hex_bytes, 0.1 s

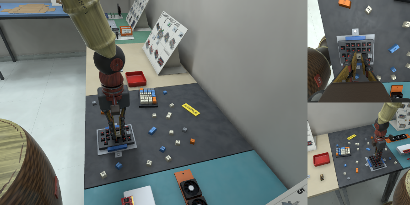R -107 494 451, 0 100 0, 96 0 27, 14. Camera 552, 3 62 78, 100 -5 0

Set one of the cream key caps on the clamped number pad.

7FB7FE801800800800C71
